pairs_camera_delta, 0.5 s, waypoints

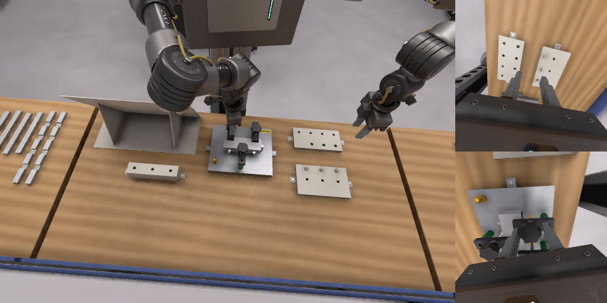R 14 -98 906, -3 48 88, -11 -87 48, 47. L 432 -73 775, -3 48 88, -7 87 -48, 38. Base. Camera 857, 3 -48 -88

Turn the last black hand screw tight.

R: position x=+0 y=+1 z=+0 rotation rx=+2.2 ry=-33.4 rz=-60.9 | L: position x=+0 y=+0 z=+0 | base forward=+0 left=+0 turn_left=+0.0
